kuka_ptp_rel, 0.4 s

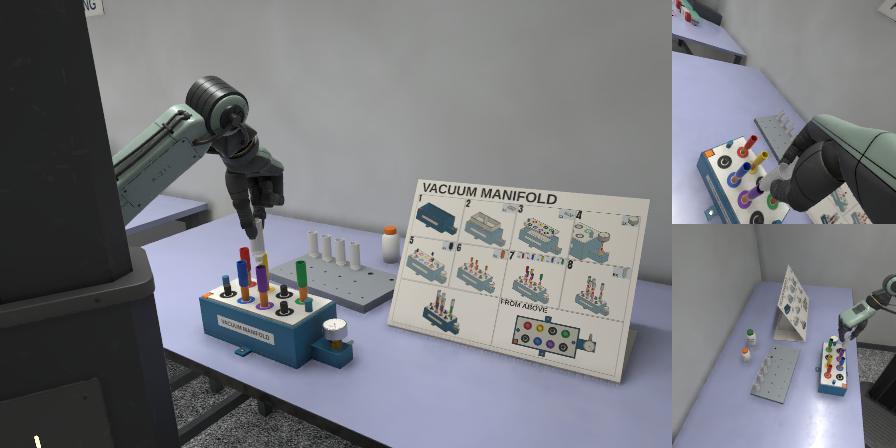R joints 84 -11 133 28 -93 -39, 227 -333 244, 4 -3 -100, 80 -60 5, 9, tips 20 36 148, 21 74 149, 8 54 76, -13 52 67. Torso joints 806. Base. Camera -722 -107 545, 88 -35 -31, -39 -92 -6

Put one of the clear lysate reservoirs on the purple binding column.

PTP_REL {A1 0.19, A2 -0.34, A3 -1.24, A4 0.01, A5 1.09, A6 -0.80}
GRIP(0.0)
